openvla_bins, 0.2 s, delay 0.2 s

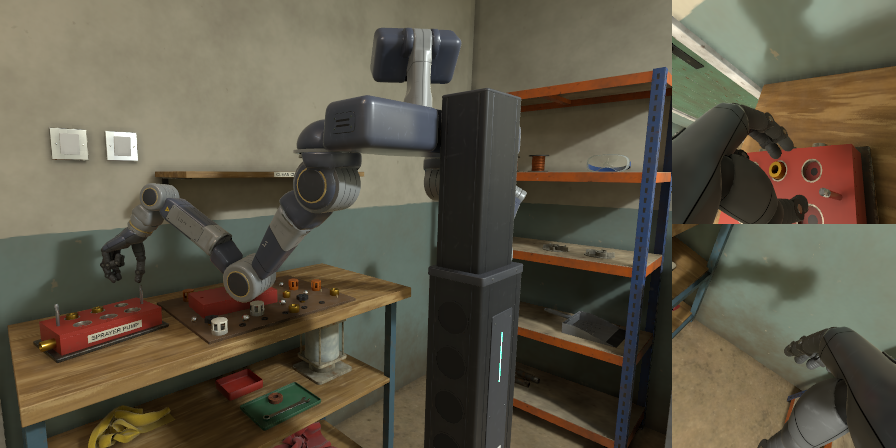R 532 94 1469, 0 99 13, -67 -10 74, 96, tips 15 -12 123, 21 106 124, 4 106 125, -13 107 122, -28 104 102. L -537 136 1004, -1 99 13, 99 3 -16, 46, tips 15 -16 124, 24 -77 125, 6 -78 125, -10 -41 62, -21 -40 56. Base. Camera 398, 0 -99 -13

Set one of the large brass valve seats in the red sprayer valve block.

128 128 128 128 128 128 255 128 128 128 128 128 128 128 128 128 128 128 128 128 128 128 154 130 153 127 137 128 124 128 128 128 128 128 128 128 128 128 128 128 128 128 128 128 128 128 128
